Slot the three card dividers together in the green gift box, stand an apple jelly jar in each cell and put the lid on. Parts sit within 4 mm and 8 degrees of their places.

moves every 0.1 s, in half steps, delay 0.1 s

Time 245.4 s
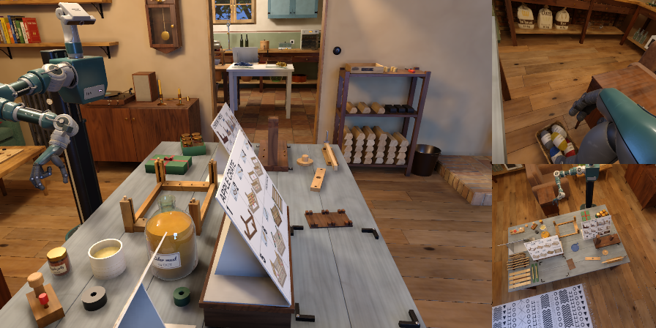C524 R326631510525592470423500436060t515509625i524584625m506584625r490540566l478539560e255566555

R426496415498534499500
R426496415498534499500
R426496415499532502500
R426496415499532502500e516504494
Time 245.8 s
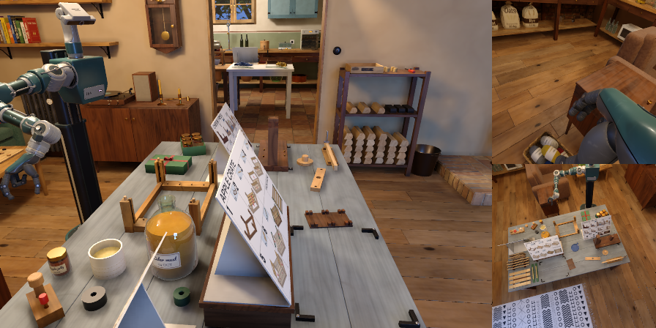C524 R311631491518592464410500456060t515509625i524584625m506584625r490540566l478539560e253564556

R427496416498532499500e525510493
R431494418498532499500
R434498428499528502500
R446498442499524502500
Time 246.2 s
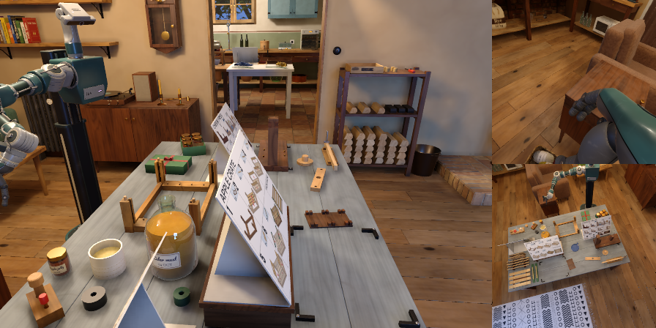C524 R296631474510592461403501477060t515509625i524584625m506584625r490540566l478539560e257566555

R460496456497518500500
R474496474497512500500
R487496491
hold
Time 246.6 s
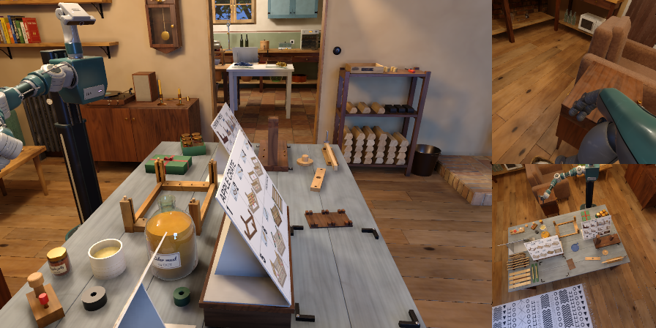C524 R289631465505592460401500488060t515509625i524584625m506584625r490540566l478539560e264570554

hold
hold
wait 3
B501498502
B504493508
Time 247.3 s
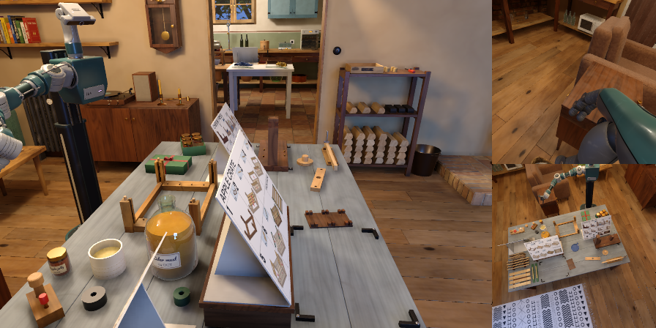C524 R289631465505591460401500488060t515509625i524584625m506584625r490540566l478539560e264570554

R500498503 B510485518
B516476528
B521468537
B525463543
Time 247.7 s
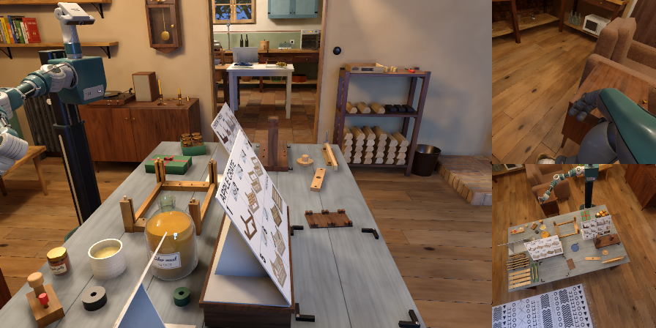C524 R299631460507591460401500483060t515509625i524584625m506584625r490540566l478539560e271570547

B527460547
R501496506500500500500 B528459549
B527459548
B525462544
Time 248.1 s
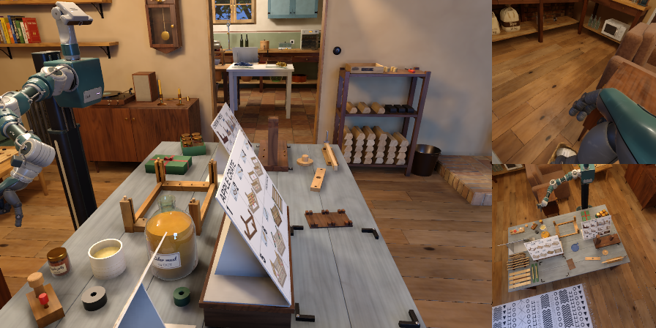C524 R332631445512591461404500471060t515509625i524584625m506584625r490540566l478539560e292570529

B522467538
R495496504 B518474531
B512482522
B506491512
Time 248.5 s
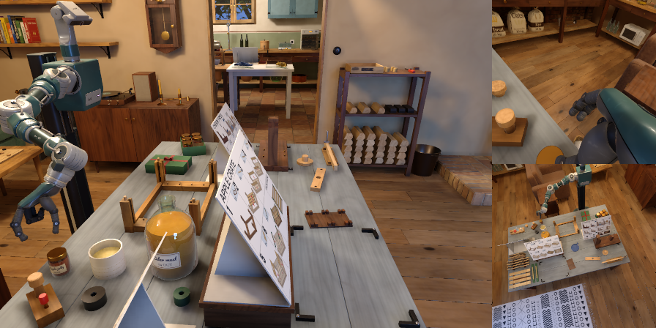C524 R362631436516592463408500460060t515509625i524584625m506584625r490540566l478539560e312570515

hold
hold
hold
hold
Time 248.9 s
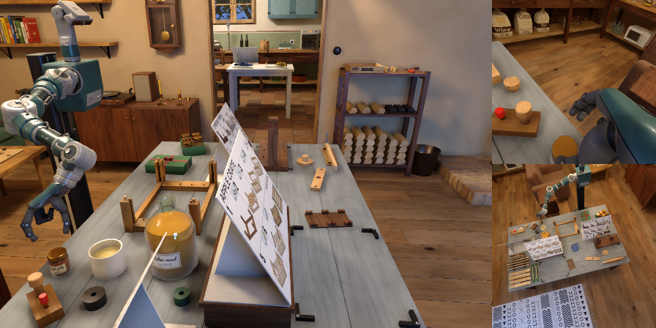C524 R367630436517591463409500458060t515509625i524584625m506584625r490540566l478539560e316569513

hold
hold
hold
hold
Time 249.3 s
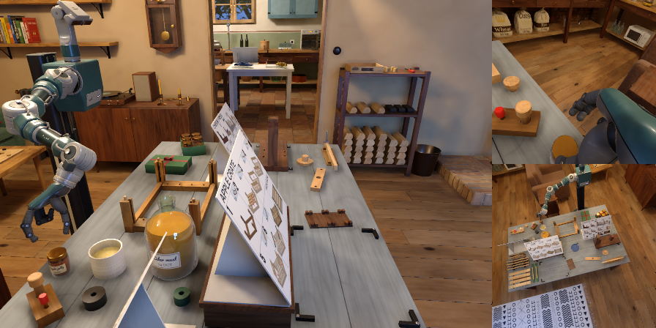C524 R368631435517591463409500458060t515509625i524584625m506584625r490540566l478539560e317570513

hold
R498502503
R499520504
R500540507
R500552507
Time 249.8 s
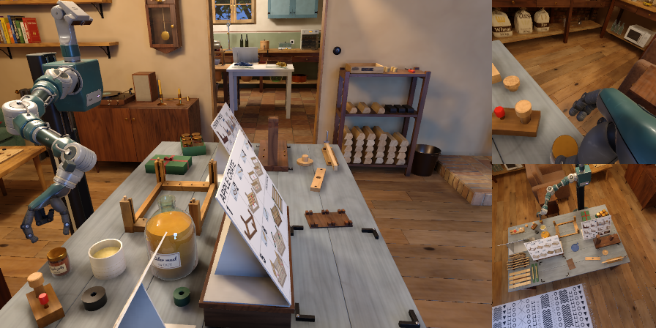C524 R368633435517591463409500458060t515509625i524584625m506584625r490540566l478539560e317570513

R499554504
R498546503
R498536503
R498518503
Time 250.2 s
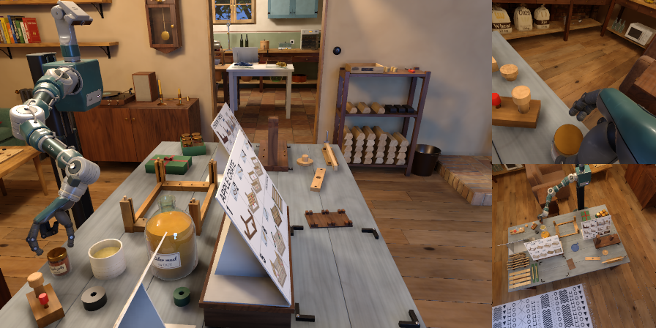C524 R368644436517591463409500458060t515509625i524584625m506584625r490540566l478539560e320575514

hold
hold
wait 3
R497498505
hold
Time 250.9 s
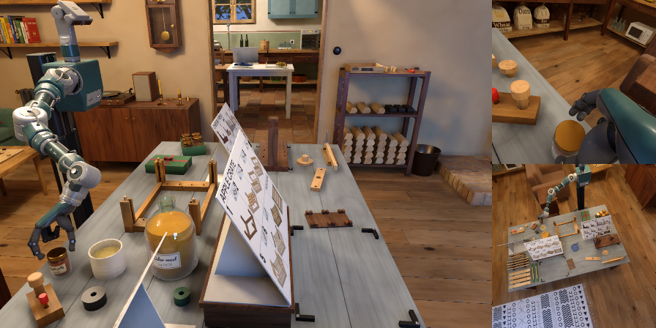C524 R368646436517591463409500458060t515509625i524584625m506584625r490540566l478539560e321577515

hold
hold
R498498503500498500500t500502500i500497500m500497500
R498500503t500508500i500492500m500491500
R498500503t500512500i500488500m500488500
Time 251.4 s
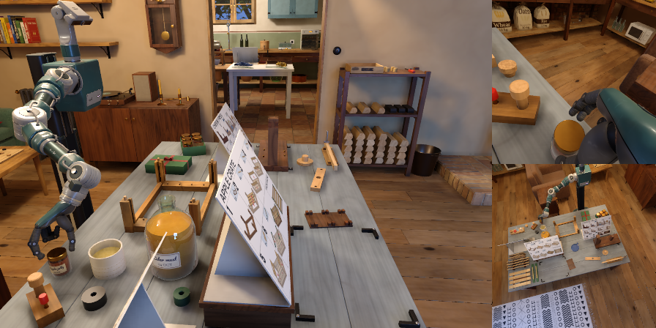C524 R368646436517591463409500458059t515509625i524583625m506584626r490540566l478539560e321576515

Rt500511500i500488500m500488500
Rt500502500i500495500m500498500
R499500504t500506499i499498499m500497498
Rt501515497i499495498m500494497r500500497l501500498
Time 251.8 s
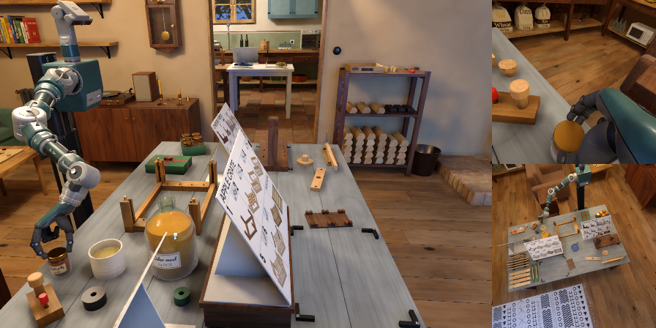C524 R368646436517591463409500458044t515515625i524574626m506575626r490540566l478539560e321576515

Rt502521496i498491498m500490497
Rt501520496r500500497l501500497
Rt501520496i499489498m499488497r500500497
R498494503l500500498
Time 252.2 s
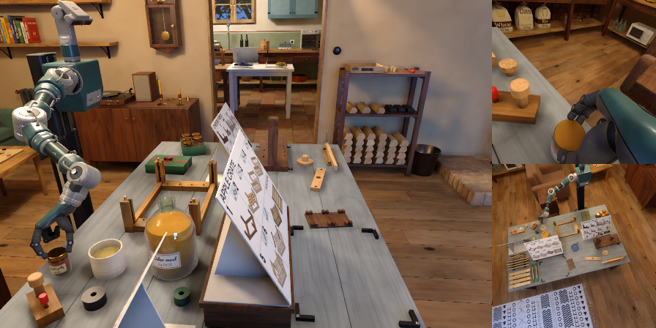C524 R368647436517591463409500458042t516517624i524574625m507575625r490540563l479540557e321577515

R498476503r500500497l500500498
R498452503
R496420502r500501497l500501498
R496400502t501520496i499496500m501487496l500501498
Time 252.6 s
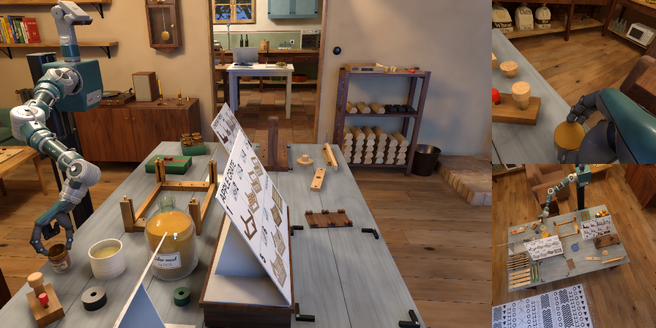C524 R368643436517592464409500457039t515518624i524569624m505575626r490540560l479540555e319575514

R498388503
R498384503r500501498l500501498
R498382503
R499384504
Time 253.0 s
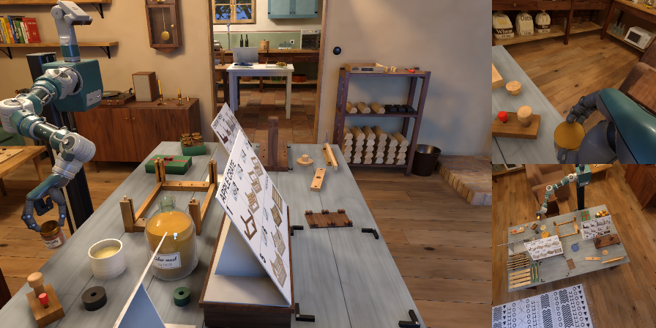C524 R368622436517592463410500457039t515519624i524569625m506575626r490541557l478541552e314567512

R513394519498496499500t500519496r499502499
R528410540498490499500
R548442564500480500500
R561474580500472500500
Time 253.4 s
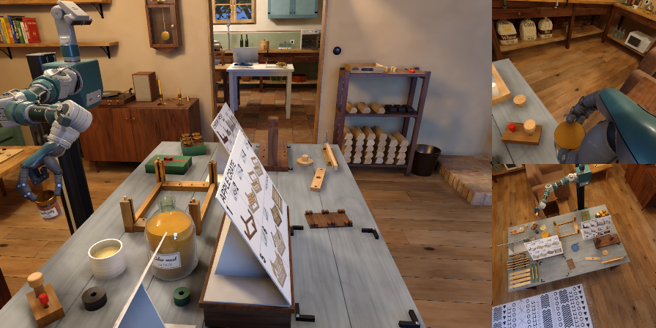C524 R371600440519591464411500455039t515519624i524569625m506576626r490543556l478542551e312563511

R569494589500470500500
R570498592500470500500e508496499
R571498590500470500500e516500502
R569498589500470500500
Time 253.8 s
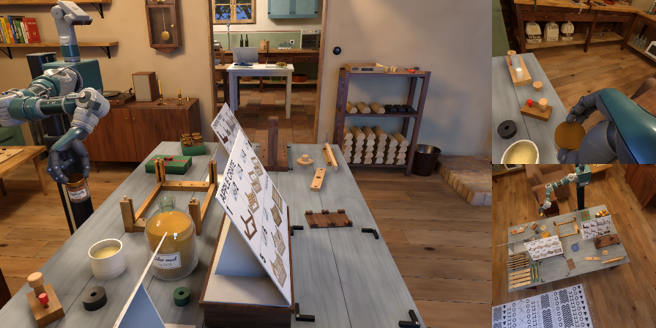C524 R384597457525591468422500438039t515519624i524569625m506576626r490543556l478542551e312562511

R570500592503470500500
R570498592501470498500
R570496592500470500500
R568498590500470500500
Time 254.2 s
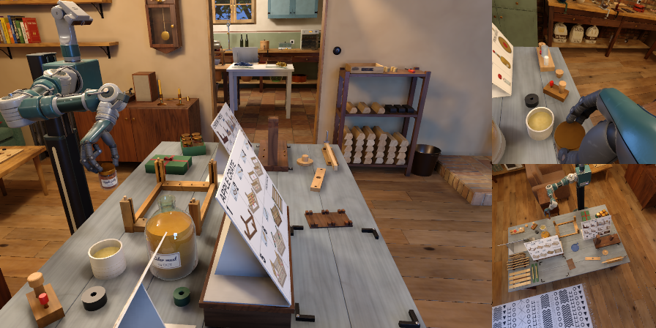C524 R399597475532591474437500423039t515519624i524569625m506576626r490543556l478542551e317564512

R568498590500470500500
R566498594501470498500
R562496596500468500500e539508511
R558496598500468500500
